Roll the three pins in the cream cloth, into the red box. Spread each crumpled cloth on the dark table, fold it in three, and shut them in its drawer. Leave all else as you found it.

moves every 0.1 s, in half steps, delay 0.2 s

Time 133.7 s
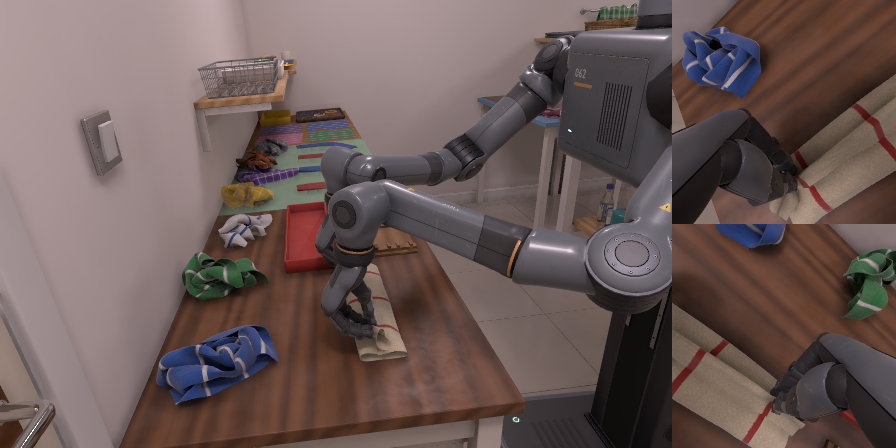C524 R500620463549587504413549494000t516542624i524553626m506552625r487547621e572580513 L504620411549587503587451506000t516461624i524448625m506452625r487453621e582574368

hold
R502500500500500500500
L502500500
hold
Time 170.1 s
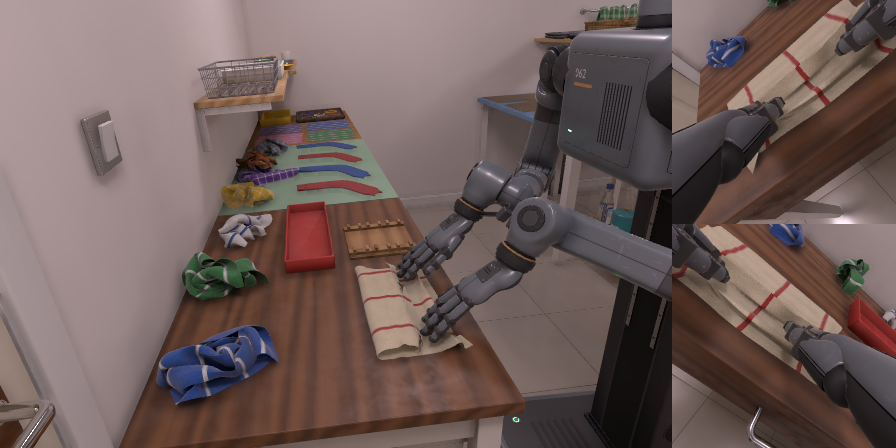C524 R554631464512599501401512493028t557603574i533643597m506653602r478644597e627601534 L557631419512599501599488507028t558397574i533357596m506347601r478356597e640589356

R496500500 L496500500
R494500500 L492500500
R492500500 L490500500
R490500500 L490500500
R490500500 L490500500
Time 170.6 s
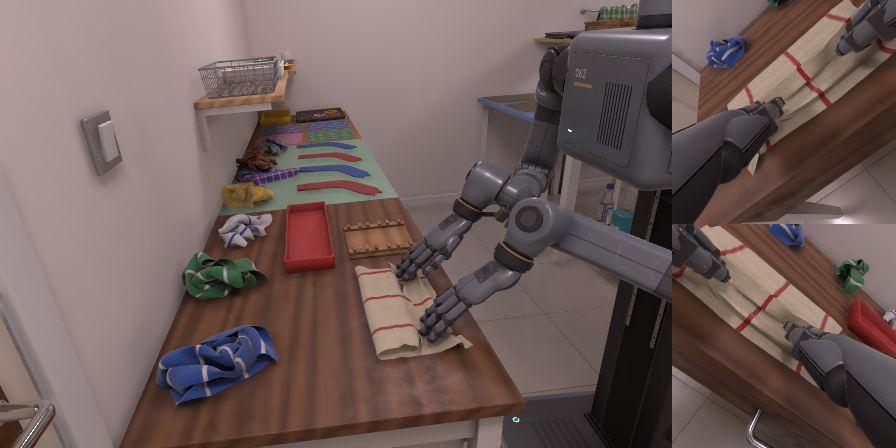C524 R553631464512599501401512493028t557603574i533643597m506653602r478644597e627601534 L556631419512599501599488507028t558397574i533357596m506347601r478356597e639590356

R490500500 L490500500
R488500499 L490498500
R488500499 L488498499
R488500499 L486500497
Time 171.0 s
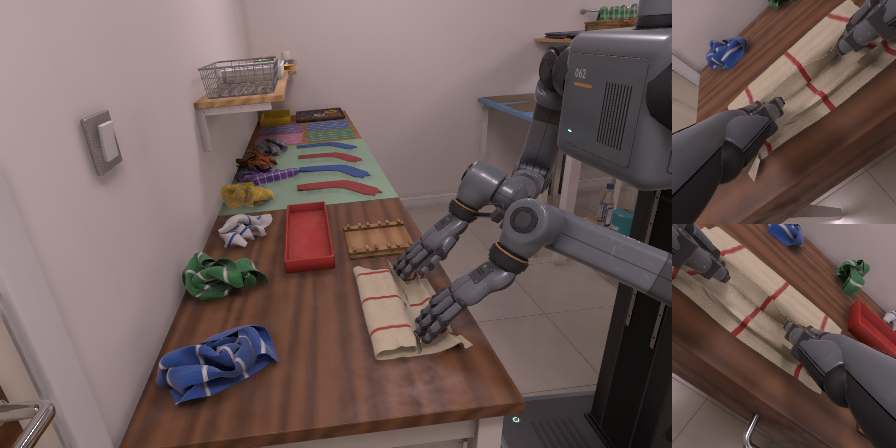C524 R551631464512599501401512493028t557603574i533643597m506653602r478644597e625601533 L554631419512599501599488507028t558397574i533357596m506347601r478356597e638590357

R486500499 L486500497
R486500499 L486500499
R488498499 L488500499
R488498499 L488500499
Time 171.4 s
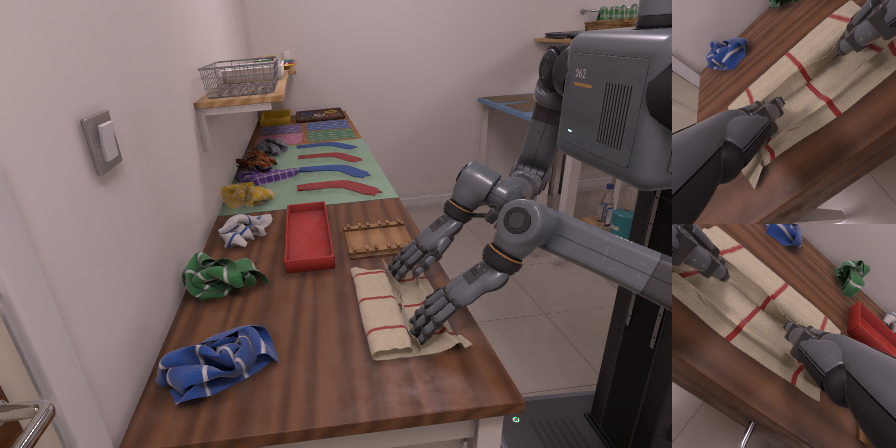C524 R548631464512599501401512493028t557603574i533643597m506653602r478644597e623601532 L551631418512599501599488507028t558397574i533357596m506347601r478356597e636590357

R486500499 L486500499
R486500497502500502500 L486500499
R486500499 L486500499
R488500499500500500500 L486500499
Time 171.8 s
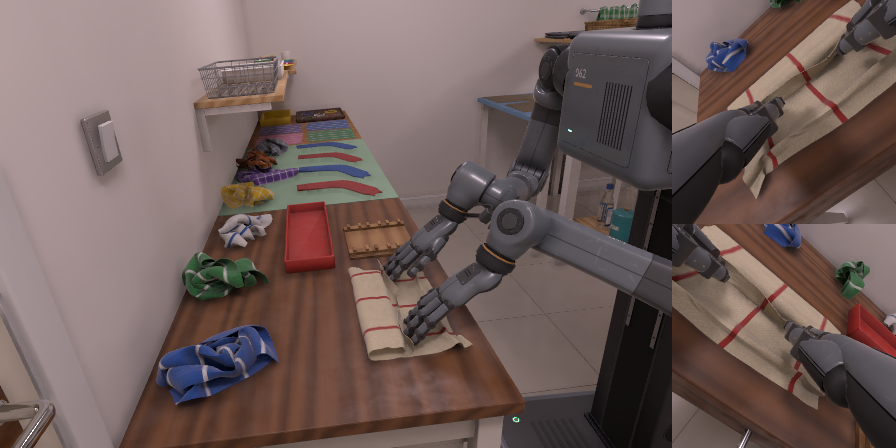C524 R545631463512599501401512493028t557603574i533643597m506653602r478644597e621601532 L549631418512599501599488507028t558397574i533357596m506347601r478356597e634591358

R488500499 L488500497
R486500499 L488500497
R486500499 L488500499
R488500499m500500499 L488500499
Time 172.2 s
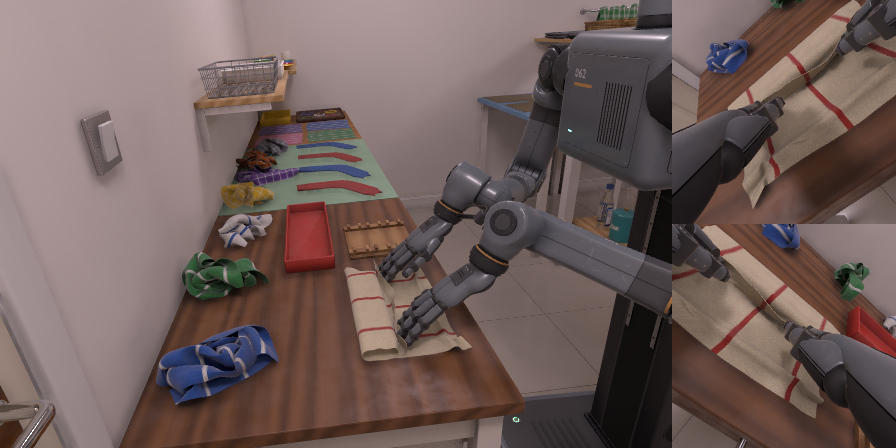C524 R543631463512599501401512493028t557603574i533643597m506653602r478644597e619601531 L546631418512599501599488507028t558397574i533357596m506347601r478356597e631591358

R490500500 L488500499
R490500500 L490500500
R490500500m500501499 L490500500
R490500500 L490500500
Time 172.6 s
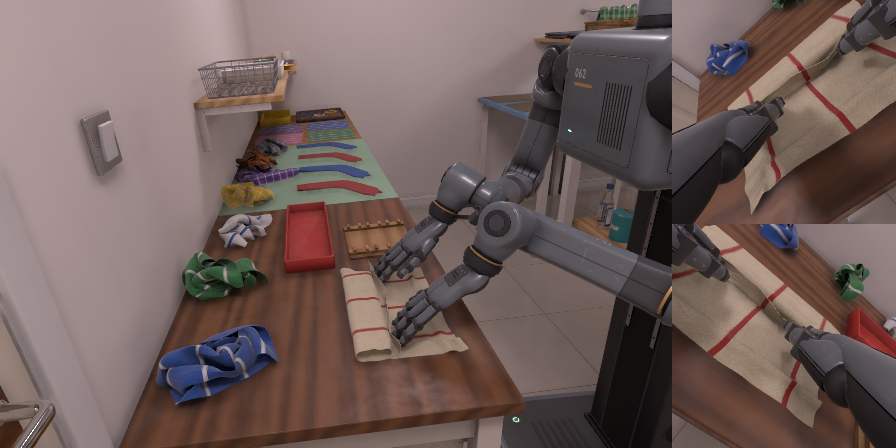C524 R540631463512599501401512493028t557603574i533643597m506652601r478644597e618601530 L543631418512599501599488507028t558397574i533357596m506347601r478356597e629592359

R492500500 L492500500
L496500500
hold
R500500500
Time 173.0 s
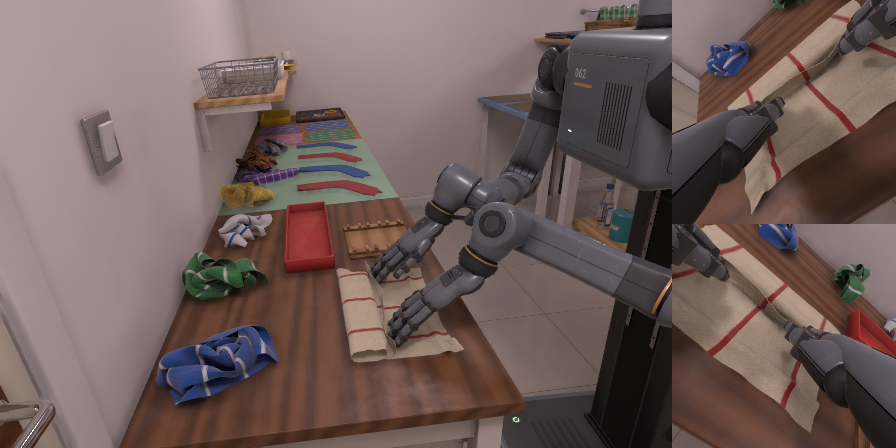C524 R538631463512599501401512493028t557603574i533643597m506653601r478644597e616601529 L541631417512599501599488507028t558397574i533357596m506347601r478356597e628592359

L500500500
hold
R496500500m500500501 L496500500
R490500500 L490500500
R486500499 L486500499
R484500499 L486500499
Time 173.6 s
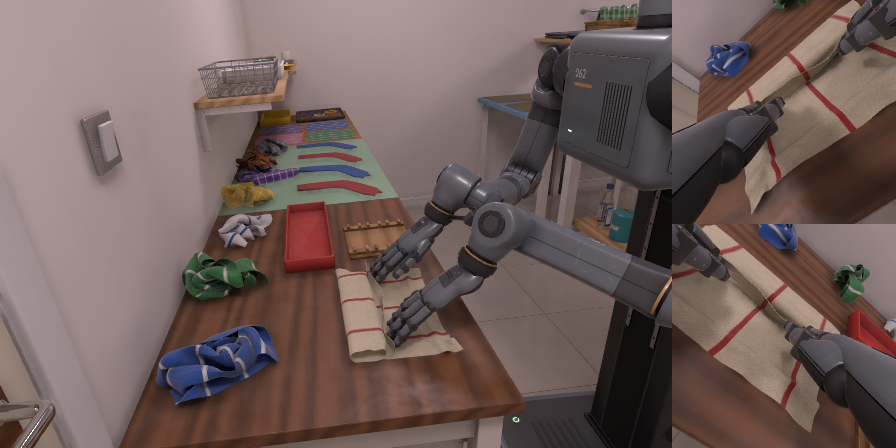C524 R538631463512599501401512493028t557603574i533643597m506653601r478644597e616601529 L541631417512599501599488507028t558397574i533357596m506347601r478356597e628592359

R484500497m500501499 L484500499
R484500497 L484500497
R484500499m500500499 L484500497e482496497
R482500499m500500499 L482500499e480496499
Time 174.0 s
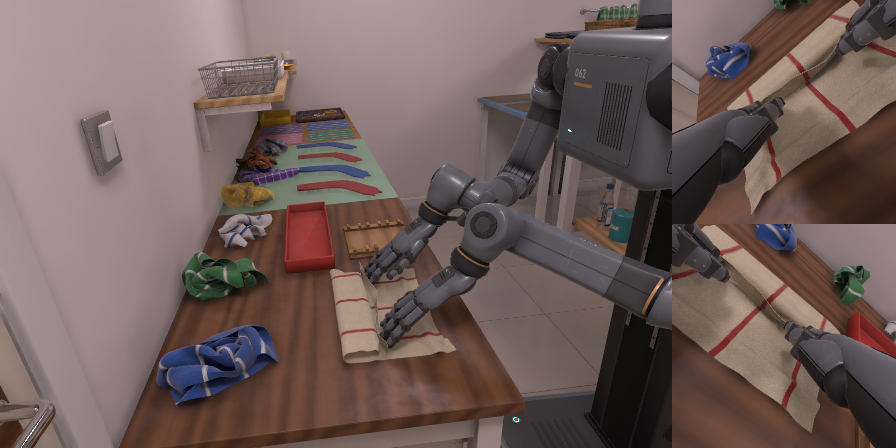C524 R534631462512599501401512493028t557603574i533643597m506653602r478644597e614601528 L537631417512599501599488507028t558397574i533357596m506347601r478356597e625592360

R482500499 L482500499
R482500499 L482500499
R482500499 L482500497m500499500
R484500497 L484498497
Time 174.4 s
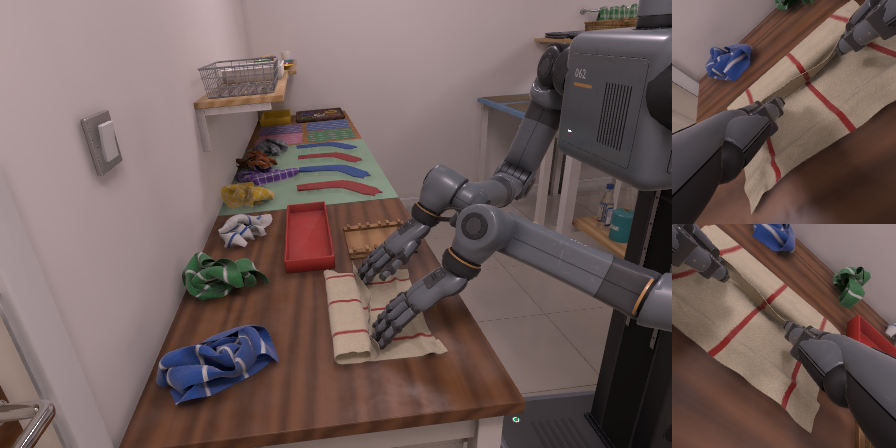C524 R530631462512599501401512493028t557603574i533643597m506653601r478644597e611601527 L534631417512599501599488507028t558397574i533357596m506347601r478356597e622591360

R484500497 L486500499
R484500499 L486500499
R486500499 L486500499m500499499
R490500500 L488500499
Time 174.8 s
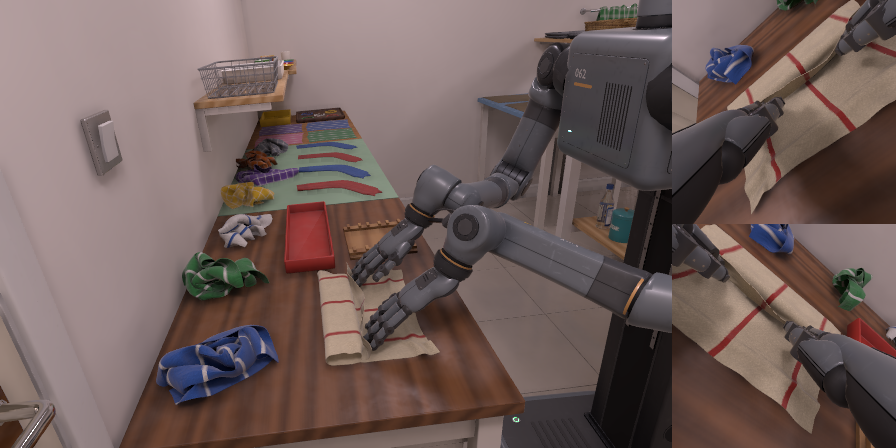C524 R527631462512599501401512493028t557603574i533643597m506653601r478644597e608600526 L530631417512599501599488507029t558397574i533357596m506347601r478356597e619591361

R494500500 L494500500500500498500m500500499
hold
hold
hold
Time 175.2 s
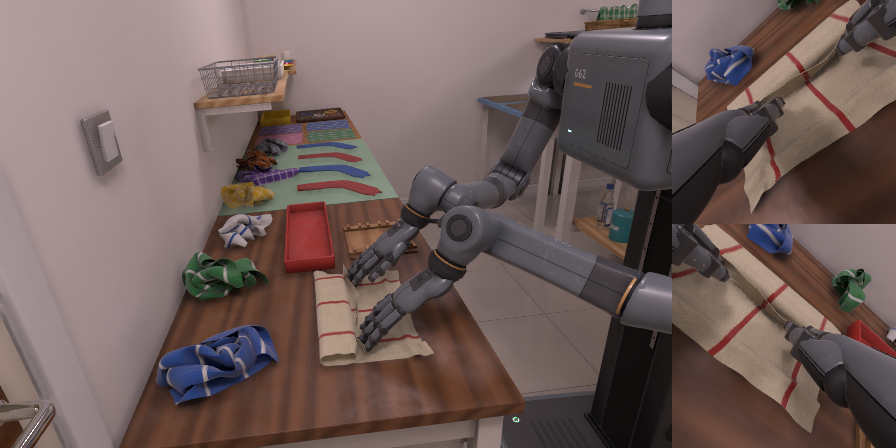C524 R525631462512599501401512493028t557603574i533643597m506653601r478644597e607600525 L528631416513599501599487507028t558397574i533357596m506347601r478356597e617591361

R502500500 L502500500m500500501
R510500500 L510500500
R520500503m500500501e511500513 L520500501m500501501
R526498503 L526500503498500502500
R530498503m500499501 L528498503m500500499
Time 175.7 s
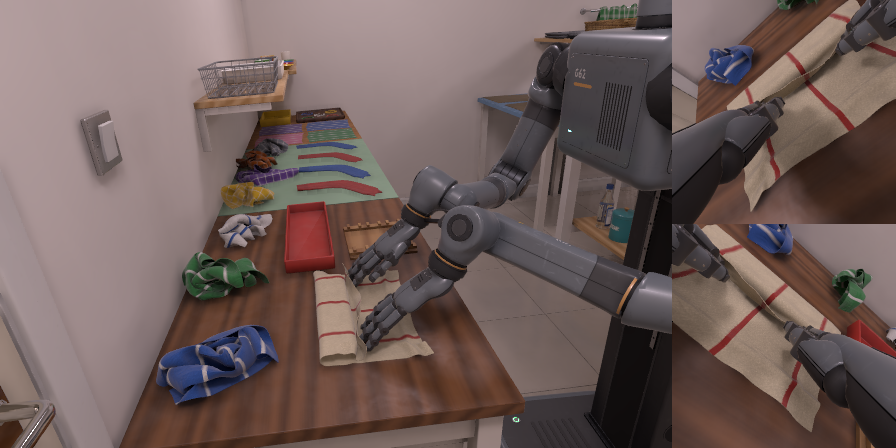C524 R525631462512599501401512493028t557603574i533643597m506653601r478644597e607600525 L529631417513599501599487507029t558397574i533357596m506346601r478356597e618591361

R528500501498500502500m500500499 L526498501500500502500m500500499
R524500501m500500499 L524500501500500504500
R518500501500500502500 L518500501500500506500
R514498501500500504500 L514498503500500506500
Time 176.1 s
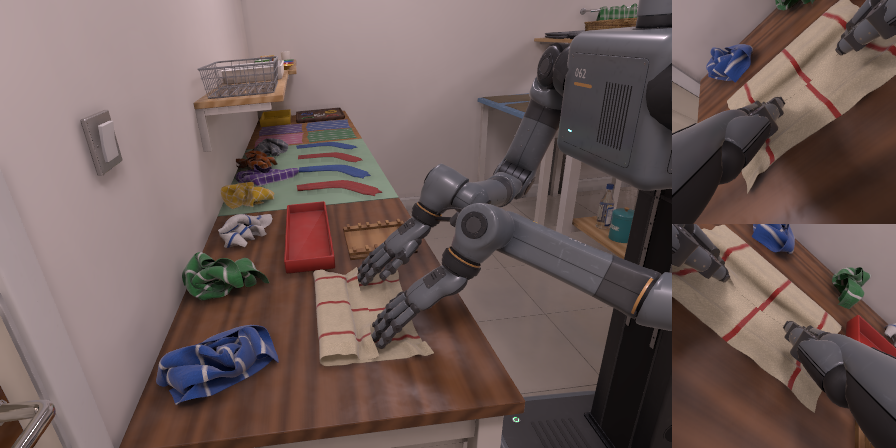C524 R531631462511599500401511493028t557603574i533643597m506653602r478644597e611601528 L535631417512599501599488507028t558397574i533357596m506347601r478356597e623592360

R510492500500500510500 L510492502500500510500
R508484500499500516500 L508486500499500514500
R506480500499500518500 L506480500499500518500
R506482500499500516500 L506480500499500518500
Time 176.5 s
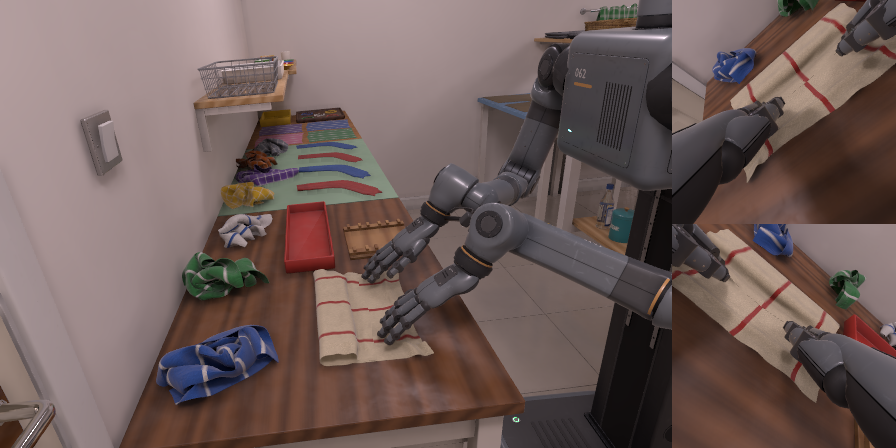C524 R534630462507600500400507493028t557603574i533643597m506653601r478644597e615601530 L538630417506600500600494507028t558397574i533357596m506348601r478356597e627592359

R502488500500500510500
L500498500
L498500500500500500500
hold
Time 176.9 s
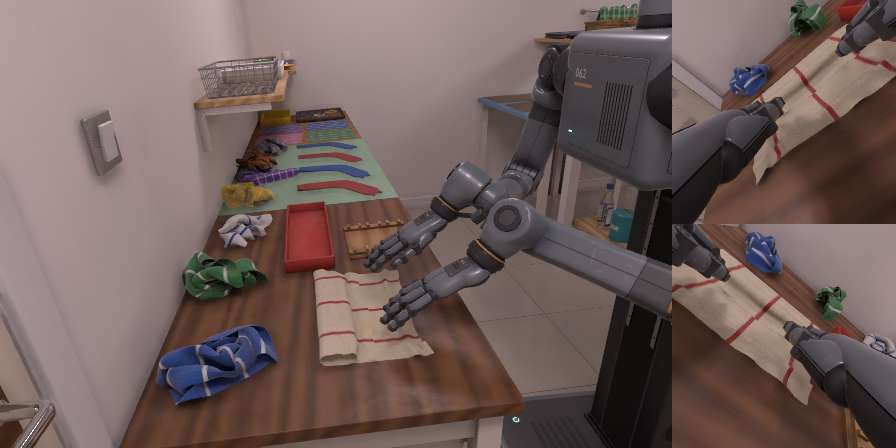C524 R535626463495600500400495493028t557603574i533643597m506653601r478644597e618601532 L538627417495600500600505507028t558397574i533357596m506348601r478356597e632591358

R500500500500500502500 L498500500
R490500500500500504500 L490500500500500504500
R478500499500500506500 L478500499500500506500
R470502499500500508500 L470502499500500508500
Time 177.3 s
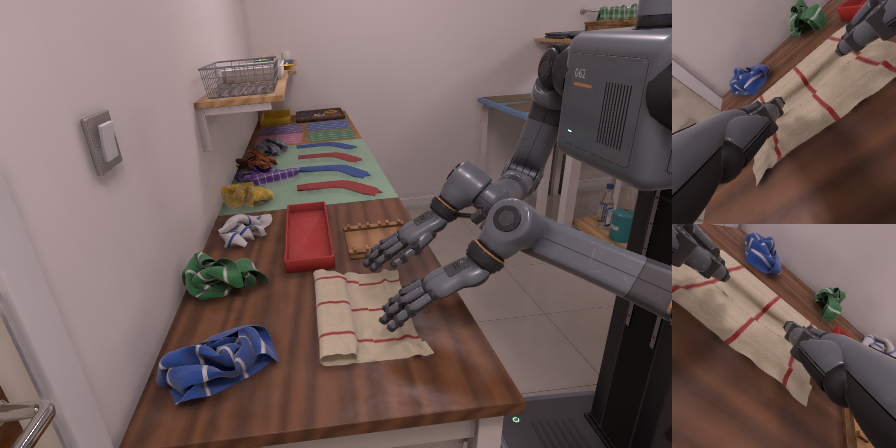C524 R535626463495600500400495493028t557603574i533643597m506653601r478644597e618601532 L538627417495600500600505507028t558397574i533357596m506348601r478356597e632591358

R468504499500500508500 L468502499500500510500
R466502496498498510500 L466504496500500510500
R466504496497500512500 L464504496500500510500e482498501
R464508498499500512500 L462506496499500512500
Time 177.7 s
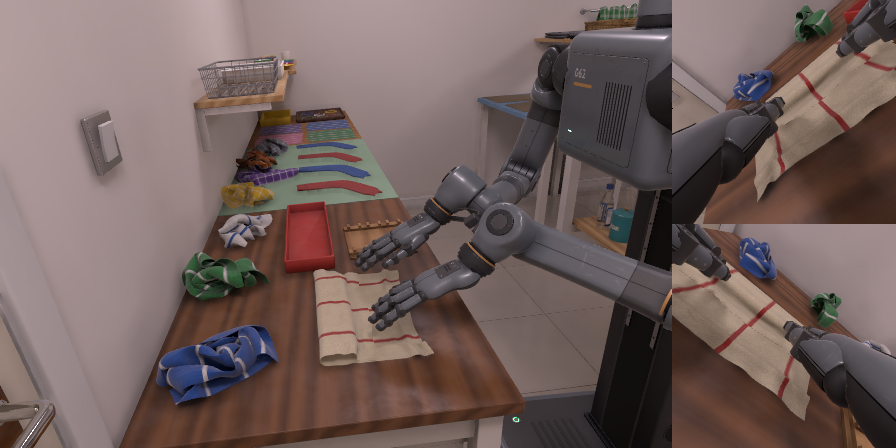C524 R530627462490600500401490493028t557603574i533643597m506653601r478644597e616601532 L533627417490599499599510507028t558397574i533357596m506348601r478356597e629592359

R460508496499500512500 L462510496499500512500
R460508496499500514500 L460510498499500514500
R462510498499500514500e484496501 L460510498499500514500
R462512498499500514500 L462510496499500514500
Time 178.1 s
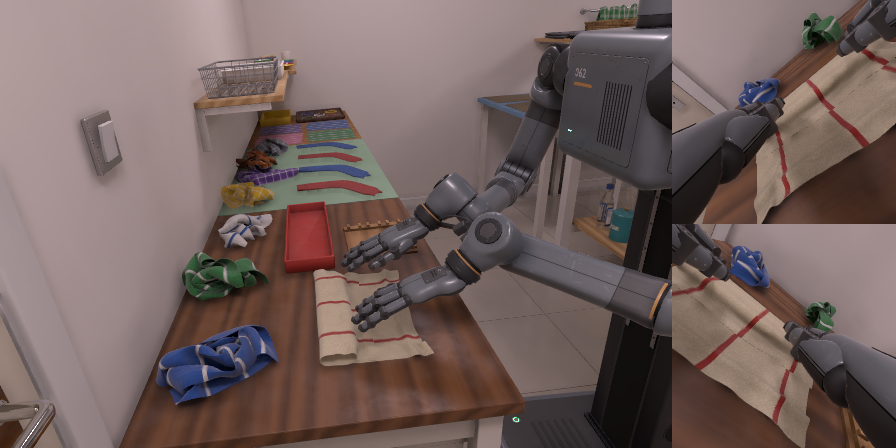C524 R520628462481598499402481493028t557603574i533643597m506653601r478644597e613600531 L524628416481598499598519507028t558397574i533357596m506348601r478356597e626592360

R460512498497500514500 L460510496499500514500
R460514496497500514500 L458512498499500514500
R460514496499498516500 L458516498497500516500
R462518496499498516500 L462518496499500516500
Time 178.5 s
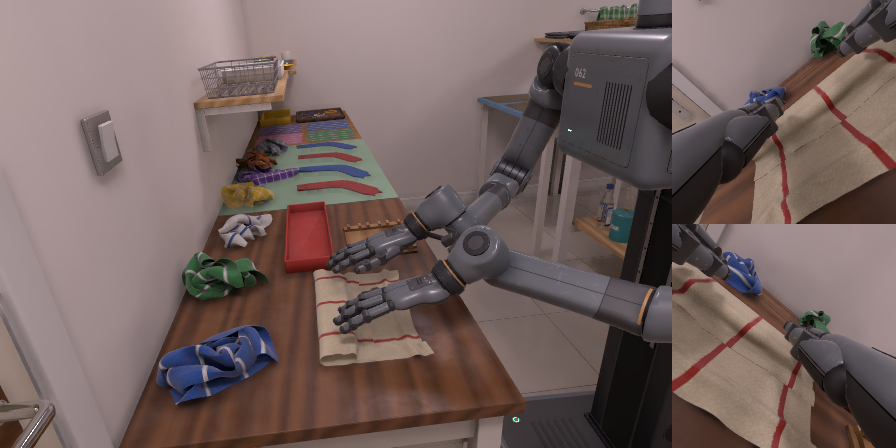C524 R511630461471596498404471493028t557603574i533643597m506653601r478644597e610599530 L515631416471596498595529507028t558397574i533357596m506348601r478356597e624593362

R468520499499500514500 L466518496499500514500
R474518499498500510500 L472518497499500512500
R478520499498500508500 L478520499500500510500e492504510
R484522499500500508500 L486522499500500506500
